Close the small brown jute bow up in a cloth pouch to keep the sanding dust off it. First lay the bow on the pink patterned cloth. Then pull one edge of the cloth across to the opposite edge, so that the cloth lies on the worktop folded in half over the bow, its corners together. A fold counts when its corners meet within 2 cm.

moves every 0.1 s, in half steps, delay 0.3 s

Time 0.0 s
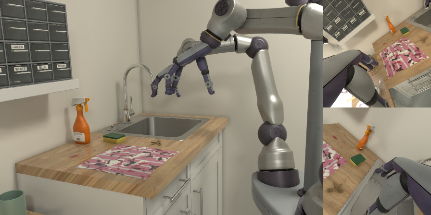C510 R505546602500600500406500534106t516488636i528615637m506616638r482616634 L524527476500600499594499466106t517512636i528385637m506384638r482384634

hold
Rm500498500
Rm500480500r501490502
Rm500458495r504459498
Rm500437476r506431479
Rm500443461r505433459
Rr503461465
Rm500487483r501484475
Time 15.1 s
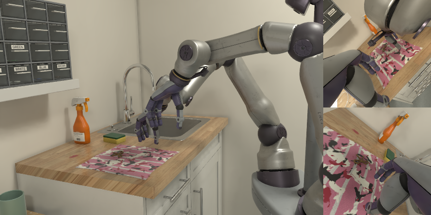C510 R487583541508599506427502568067t517511637i526594638m505595638r484593634 L505557484502600497576496436066t517489637i526407638m506405638r484407634

R544512504502508495500t500497500m500500501 L453576518500518500500i500499500
R537516502501504497500m500500499 L458566514500510500500
R530520502501502497500m500501500 L466556512500504500500
R522520503 L474548509
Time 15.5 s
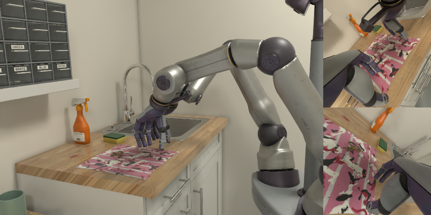C510 R500583542514599508435503576061t516514637i526592638m505591638r485591634 L493575488503600496562495422061t517487637i526410638m506409638r485409634

R513514502 L486532507
R506508500 L492516503
R502502499m500499500
hold
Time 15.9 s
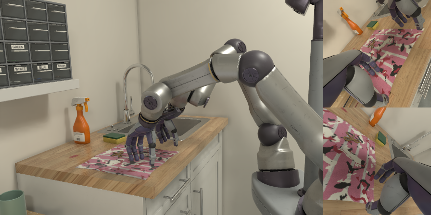C510 R507588543515598509437503577062t516512637i526590638m506591638r485591634 L485589491504600495558494419062t517488637i526409638m505409638r485409634

hold
R500512500 L501512502
R501526502 L501526504
R501532502 L503532503
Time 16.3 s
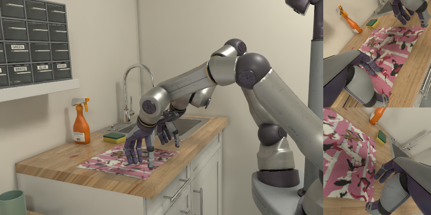C510 R508588543515598509437503577062t516512637i526590638m506591638r485591634 L484590491503600496558494419062t517488637i526409638m506409638r485409634

R501528502 L503530503
R500524500 L501526504
R500518500 L501520504500502500500
R500510500 L503514501
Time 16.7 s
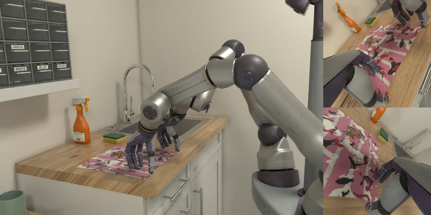C510 R508593543515598509437503577062t516512637i526590638m505591638r485591634 L485595492503600496558494419062t517488637i526409638m505409638r485409634

Ri500501500 Lm500498501
Lm500497501
hold
R502504499i500502500 L506512498
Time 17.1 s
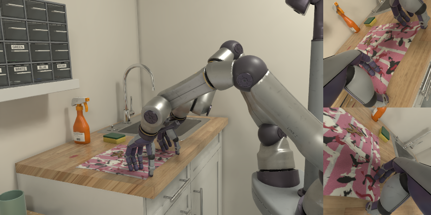C510 R508596543515598509437502577061t516512637i526589638m505591638r485591634 L485597493502600497557496418061t517488637i526410638m505411637r485409634

R513504494497500499500 L518508492497500497500i500498500m500496501
R527502486 L535504484
R540502482 L549504477m500498501
R543504479i500498500 L552504474i500501500
R536506481506500504500 L543508479505502502500m500501501
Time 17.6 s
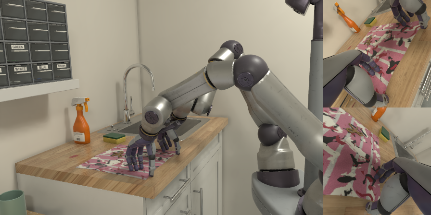C510 R508596543515599509437502577063t516512637i526592638m506591638r485591634 L486597492502600497558496418063t517488637i526409638m505409638r485409634

R525508485514500510500i500497500 L529512486513502508500
R519510487519500512500i500496500 L519514487518500511500m500502500
R515512488520500514500 L516514486519500512500m500503500
R510510492517500513500 L511514488516500509500m500504500
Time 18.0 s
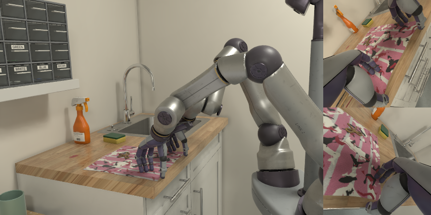C510 R516596539513599510437500577063t516512637i526593638m505591638r485591634 L495597487500600498557498418064t517488637i526409638m505406638r485409634

R507508496511500509500 L504510494511500507500
R501504497506500504500 L502508499507500502500m500504500
L502506499502500499500m500504500
hold
